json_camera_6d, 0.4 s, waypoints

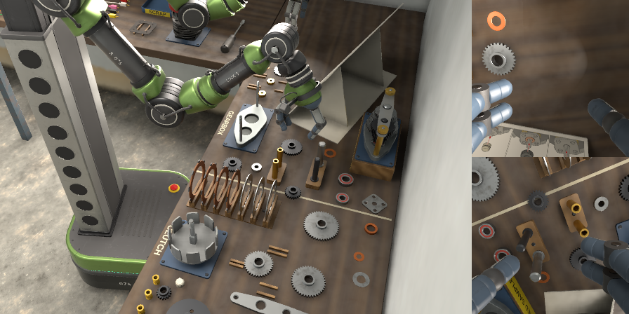R 158 -71 1227, 0 69 72, -82 -41 40, 54, tips 0 -36 145, 12 35 147, -12 35 147. L 210 -469 1671, 1 69 72, 50 -63 60, 67, tips 0 43 145, 12 -42 147, -12 -42 147. Base. Camera 1863, -1 -69 -72
{"right": {"position": [0.158, -0.071, 1.227], "rotation": [-0.574, 0.592, -0.566, -0.819, -0.413, 0.398], "gripper": 0.054, "thumb": [0.000, -0.036, 0.145], "index": [0.012, 0.035, 0.147], "middle": [-0.012, 0.035, 0.147]}, "left": {"position": [0.210, -0.469, 1.671], "rotation": [-0.868, -0.350, 0.351, 0.496, -0.630, 0.598], "gripper": 0.067, "thumb": [0.000, 0.043, 0.145], "index": [0.012, -0.042, 0.147], "middle": [-0.012, -0.042, 0.147]}, "base": [0.000, 0.000, 0.000]}

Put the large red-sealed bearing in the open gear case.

{"right": {"position": [0.297, 0.006, 1.303], "rotation": [-0.517, 0.618, -0.592, -0.856, -0.379, 0.352], "gripper": 0.055, "thumb": [0.000, -0.036, 0.145], "index": [0.012, 0.035, 0.147], "middle": [-0.012, 0.035, 0.147]}, "left": {"position": [0.210, -0.469, 1.671], "rotation": [-0.868, -0.350, 0.352, 0.496, -0.630, 0.598], "gripper": 0.067, "thumb": [0.000, 0.043, 0.145], "index": [0.012, -0.042, 0.147], "middle": [-0.012, -0.042, 0.147]}, "base": [0.000, 0.000, 0.000]}
